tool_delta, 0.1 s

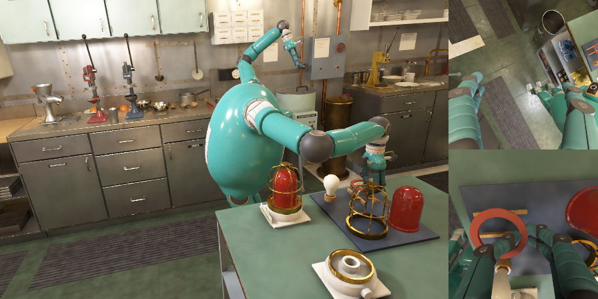R 500 549 915, 1 100 -2, 19 -2 -98, 3, tips 0 -10 145, 12 10 147, -12 10 147. L 420 179 1730, 34 90 -28, -29 -18 -94, 126, tips 0 75 145, 12 -74 147, -12 -74 147. Base. Camera 617, -2 37 93, 100 6 0

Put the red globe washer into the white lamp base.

R488517453496500499497t500511495i500491497m500491497 L500500500 B500500500
